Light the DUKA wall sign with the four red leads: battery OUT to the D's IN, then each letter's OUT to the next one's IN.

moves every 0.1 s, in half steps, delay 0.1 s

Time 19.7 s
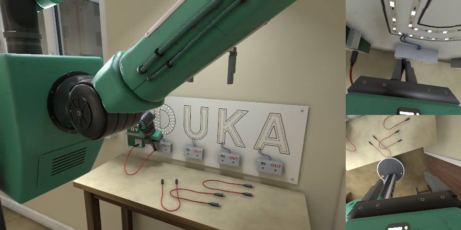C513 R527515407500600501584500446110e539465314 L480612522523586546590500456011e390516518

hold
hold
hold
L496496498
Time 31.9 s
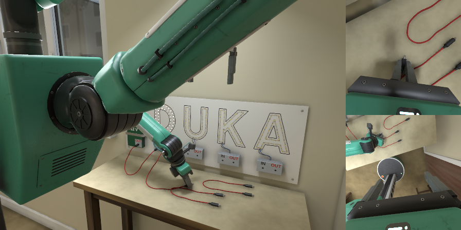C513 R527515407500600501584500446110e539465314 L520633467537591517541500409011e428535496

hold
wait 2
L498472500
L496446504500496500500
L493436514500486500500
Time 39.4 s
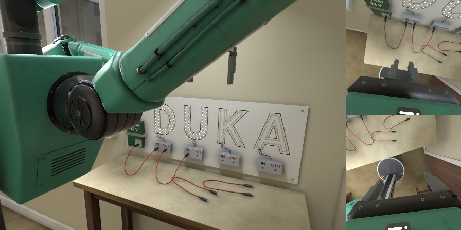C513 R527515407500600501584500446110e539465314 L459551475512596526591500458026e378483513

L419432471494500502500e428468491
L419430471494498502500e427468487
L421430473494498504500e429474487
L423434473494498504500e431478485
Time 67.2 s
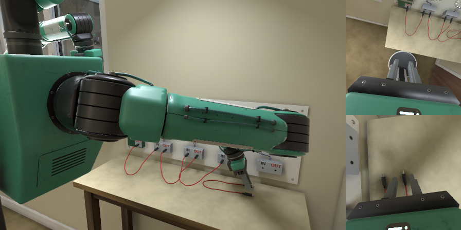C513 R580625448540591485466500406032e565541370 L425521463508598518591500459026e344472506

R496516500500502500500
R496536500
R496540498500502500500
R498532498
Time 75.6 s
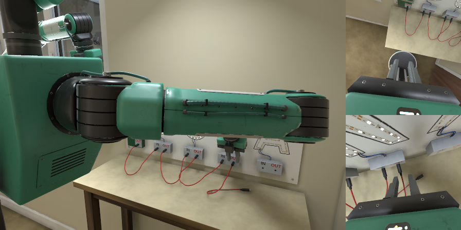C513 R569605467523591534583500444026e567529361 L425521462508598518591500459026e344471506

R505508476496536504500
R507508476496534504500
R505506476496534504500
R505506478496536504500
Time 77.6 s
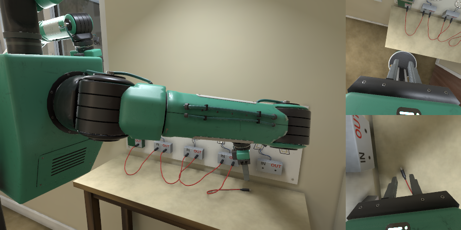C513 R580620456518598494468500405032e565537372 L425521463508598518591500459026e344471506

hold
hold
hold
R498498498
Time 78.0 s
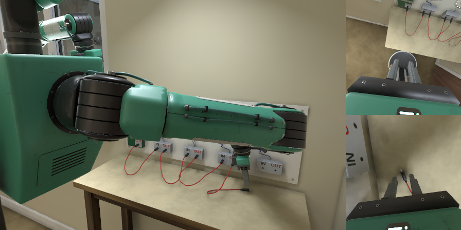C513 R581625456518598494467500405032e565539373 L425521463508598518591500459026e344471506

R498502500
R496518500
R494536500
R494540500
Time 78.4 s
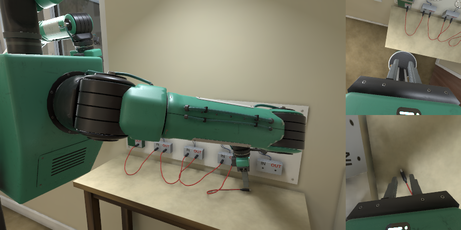C513 R580629456518598493467500405032e564541374 L425521463508598518591500459026e344471506

R496532500
R498518498
R498506500
hold
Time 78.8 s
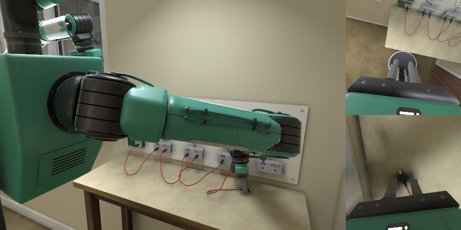C513 R580635456518598493467500405032e563544375 L425521463508598518591500459026e344471506

hold
R498498498500500500468
hold
hold
hold
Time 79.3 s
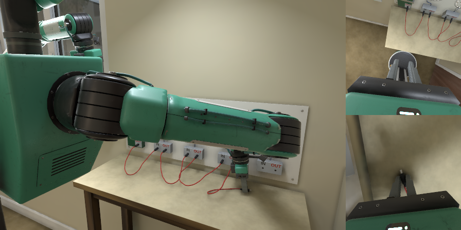C513 R580635456518598493467500405012e563544375 L425521463508598518591500459026e344471506

hold
hold
R500468500
R500440498500496500500
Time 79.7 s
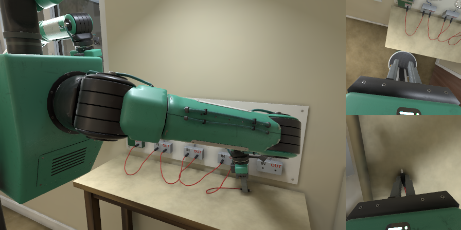C513 R580634456518598493467500405011e564543374 L425521463508598518591500459026e344471506

R504436496502484500500
R508450494500470500500
R510468496500464500500
R510484496500462500500
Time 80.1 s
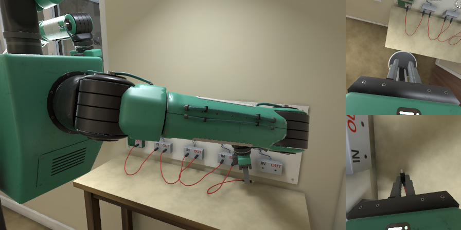C513 R581622456519598497483500402011e565538370 L425521463508598518591500459026e344471506

R512488496500462500500
R510488494500462500500
R510488494500462500500e504486490
R510488496500462500500
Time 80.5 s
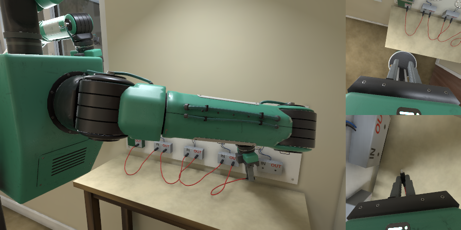C513 R584620455519598502508500400011e566537366 L425521463508598518591500459026e344471506

R510488496500462500500
R508490494500462500500
R510488496500464500500
R510488494500464500500
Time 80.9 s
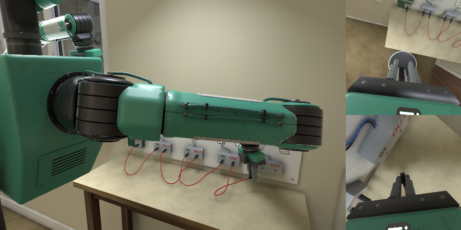C513 R586618454518598507537500407011e567534363 L425521463508598518591500459026e344471506

R508488494500462500500
R508488496500462500500
R510488496500462500500
R510488496500462500500
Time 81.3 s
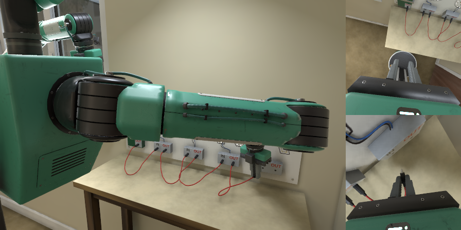C513 R589616453515598512564500423011e567533359 L425521463508598518591500459026e344471506

R508488494500462500500
R508488496500464500500
R508490500500466500500
R510492506500470500500
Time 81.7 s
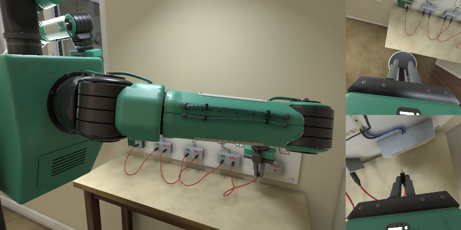C513 R592614452511598516583500444011e567533357 L425521463508598518591500459026e344471506

R515496519500480500500
R515500529500490500500
R509500522
hold
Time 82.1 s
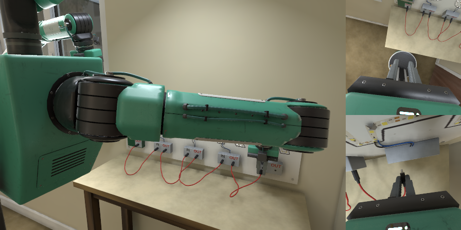C513 R595614457508598517590500456011e567534362 L425521463508598518591500459026e344471506

hold
R496496496500498500500
hold
hold
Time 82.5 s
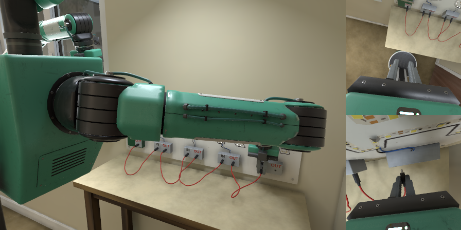C513 R595614457508598517590500456011e567534362 L425521463508598518591500459026e344471506

hold
hold
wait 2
R496498500
hold
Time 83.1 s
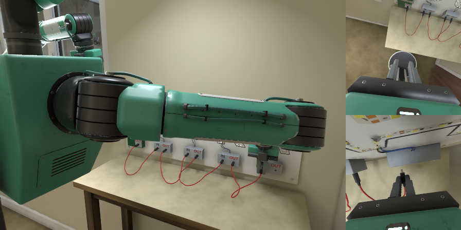C513 R595614457508598517590500456011e567534362 L425521463508598518591500459026e344471506

hold
hold
R504494504
R510494508
R508494508
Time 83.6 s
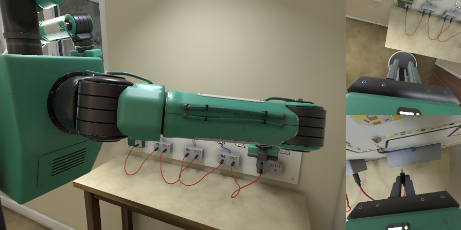C513 R596614458508598517590500456011e567534362 L425521463508598518591500459026e344471506

R506496508
R504496510
R503496514
R507496518
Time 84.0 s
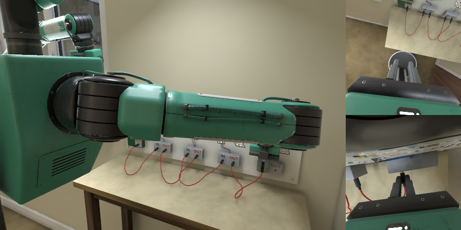C513 R598613460508598517590500456011e566534366 L425521463508598518591500459026e344471506

R509496522502502498500
R509498524
R509498522
hold
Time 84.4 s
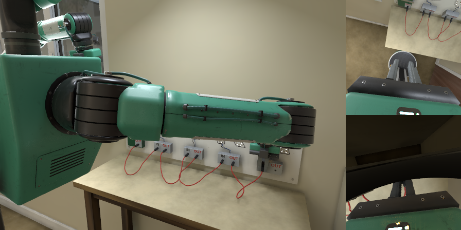C513 R599613461508599515589500455011e566535369 L424521462508598518591500459026e344471506

hold
R504496510
R500496504
R498496502
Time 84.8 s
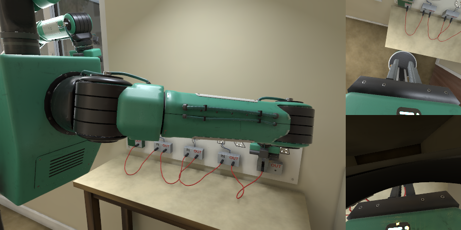C513 R599614461508598515589500455011e566535368 L425521463508598518591500459026e344472506

hold
hold
R498496502
R496496500
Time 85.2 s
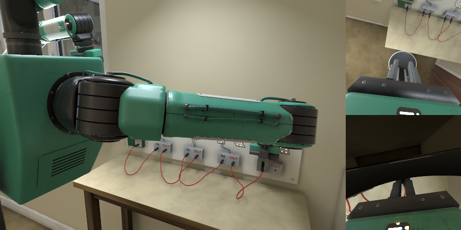C513 R599614461509598516589500455011e566534368 L425521463508598518591500460026e344471506

hold
hold
hold
R496496498502498500515
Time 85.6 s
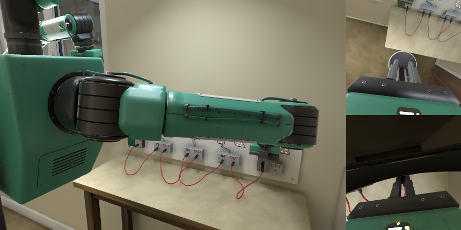C513 R599614461509598517589500455011e566534367 L425521463508598518591500460026e344471506

hold
R496496498500500500500
hold
R496486494
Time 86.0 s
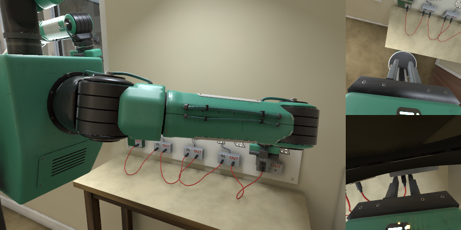C513 R598613461509598517590500456026e566534366 L425521463508598518591500459026e344471506

R491462482e503480482
R483440467500500500540e507466464
R474428449500500500540e506468442
R466428433500500500530e503474426
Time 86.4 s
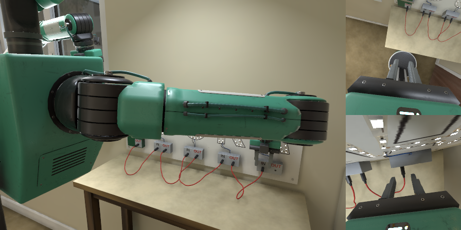C513 R596605456509598517590500456051e567530361 L425521463508598518591500459026e344471506

R463430427
R461438423
R463442427
R468450437
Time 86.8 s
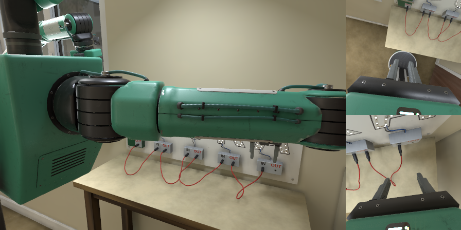C513 R588590441509598518590500456070e567525343 L425521463508598518591500459026e344471506

R474462453498500500500
R483476471
R492488488
hold
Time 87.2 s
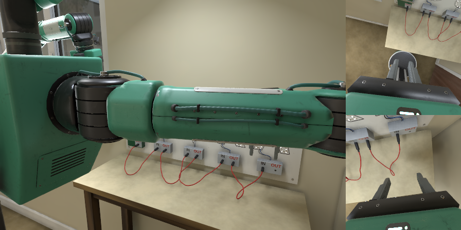C513 R584583432509598517590500456070e565523332 L425521463508598518591500459026e344471506

hold
hold
hold
hold
hold
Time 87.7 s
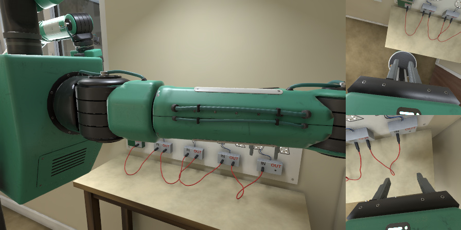C513 R584583432509598517590500456070e565523331 L425521463508598518591500459026e344471506

hold
hold
hold
hold
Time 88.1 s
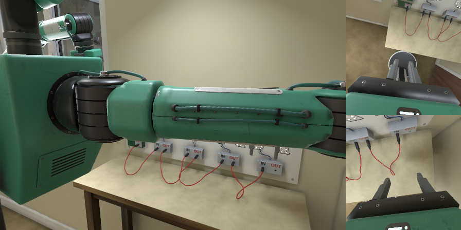C513 R584583432509598517590500456070e565523332 L425521463508598518591500459026e344471506

hold
hold
hold
hold
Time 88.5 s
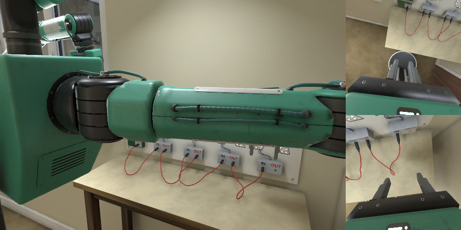C513 R584583432509598517590500456070e565523332 L425521463508598518591500459026e344471506

done
